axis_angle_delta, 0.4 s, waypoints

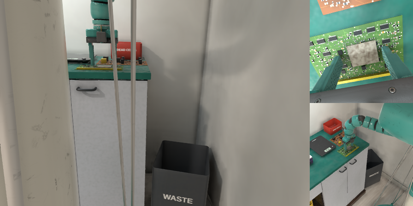R 590 -85 770, 0 0 -100, 0 -100 0, 70. Camera -286 -189 899, 94 -11 -31, -10 -99 4

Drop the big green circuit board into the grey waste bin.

position: 0.0 0.0 -0.6; rotation: -0.63 0.22 -0.75 0.1
